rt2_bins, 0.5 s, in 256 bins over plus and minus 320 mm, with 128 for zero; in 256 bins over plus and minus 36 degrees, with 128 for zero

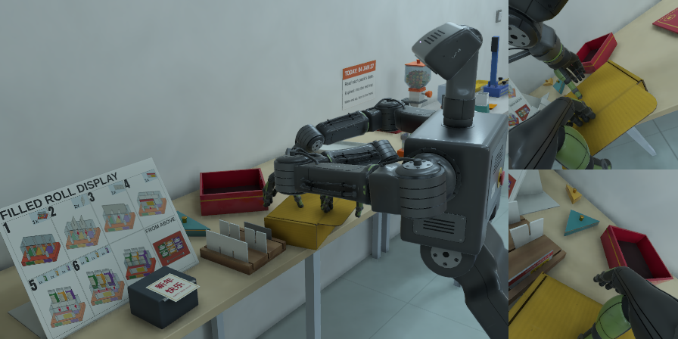R 533 -122 79, -14 10 -99, 99 2 -14, 96, tips 16 -12 123, 21 106 124, 4 106 125, -12 106 122, -27 101 104. L 342 -137 89, 7 -3 -100, -100 0 -7, 72, tips 15 -4 124, 21 -89 126, 5 -92 125, -12 -90 121, -27 -92 108. Base. Camera -207 1211 740, 50 -80 -34, -86 -52 -5

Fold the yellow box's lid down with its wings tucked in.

0 138 121 128 128 129 95 0 128 128 128 128 128 128 128 128 128 128 128 128 128 128 128 138 134 128 127 127 95 65 128 128 128 128 128 128 128 129 128 128 128 128 128 128 128 128 128 128
